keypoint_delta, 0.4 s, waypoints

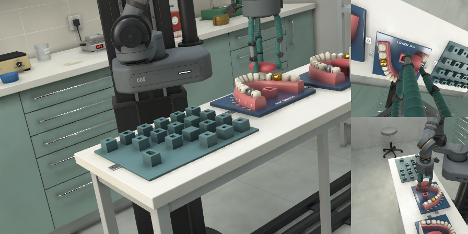R 207 308 1237, -1 100 -2, 13 -1 -99, 58. Base. Camera 390, -5 32 94, 99 14 0

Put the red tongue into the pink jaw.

R517511519503499496502500505 B500500500
